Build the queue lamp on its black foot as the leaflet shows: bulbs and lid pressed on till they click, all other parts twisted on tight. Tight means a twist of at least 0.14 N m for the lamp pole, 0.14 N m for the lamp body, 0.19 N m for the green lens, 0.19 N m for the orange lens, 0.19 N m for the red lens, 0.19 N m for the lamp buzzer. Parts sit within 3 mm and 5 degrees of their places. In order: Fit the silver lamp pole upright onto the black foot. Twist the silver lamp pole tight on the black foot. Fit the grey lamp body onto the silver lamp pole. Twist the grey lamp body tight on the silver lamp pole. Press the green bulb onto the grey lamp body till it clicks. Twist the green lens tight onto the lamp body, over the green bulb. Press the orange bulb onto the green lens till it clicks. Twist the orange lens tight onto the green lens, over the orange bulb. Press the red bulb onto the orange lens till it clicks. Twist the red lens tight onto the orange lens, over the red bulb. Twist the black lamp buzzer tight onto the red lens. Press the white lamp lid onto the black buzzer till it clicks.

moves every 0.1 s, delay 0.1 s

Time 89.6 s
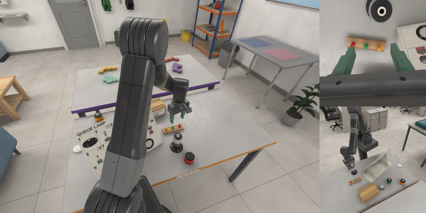C543 R524662396500600500415500447058e490534343 E469543

R497521529500481500496
R497526525500481500500
R497531519501481500496
R498534514501481500500
R499534508501481500496
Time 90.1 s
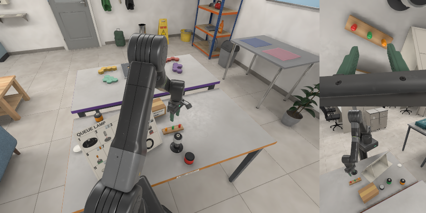C543 R522676410500600500440500420050e490546357 E469543

R499532504500481500500
R499528501500481500496
R500523500501481500500
R500517499501481500500
R500513499500482500500
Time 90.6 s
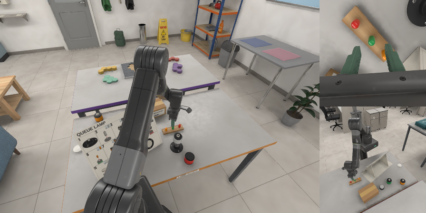C543 R522692412500600500472500404042e492558365 E469543

R499507499500489500500
hold
hold
R500498499500500500500
hold
R500501500500500500484
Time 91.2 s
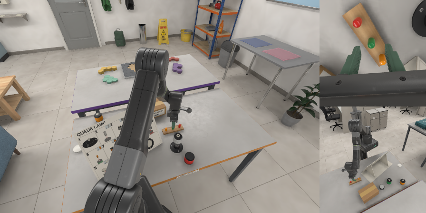C543 R522695412500600500485500401042e493561367 E469543

R499511501
R498521501
R498523500
R499519499
R500510499
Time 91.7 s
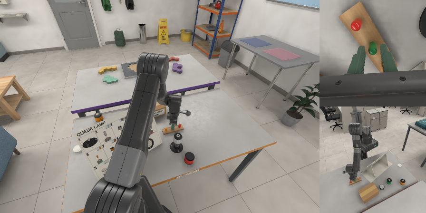C543 R522703413500600499485499401026e493566370 E469543

hold
R500499499
R499499499500500500473
hold
hold
hold
